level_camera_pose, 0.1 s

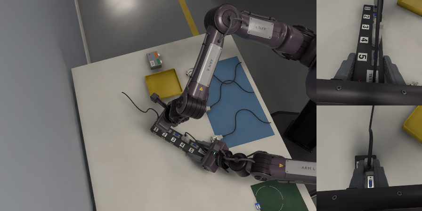R -73 1165 544, -39 89 24, 52 -1 86, 14. L 61 1214 442, -72 51 48, 56 0 83, 50. Camera 1236, -6 88 46, 100 7 0
R482791386461589524552499586014 L515804361428551548556500583050

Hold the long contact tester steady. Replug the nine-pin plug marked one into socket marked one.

R481792386462589526556499583000 L515805360428551548555500583040
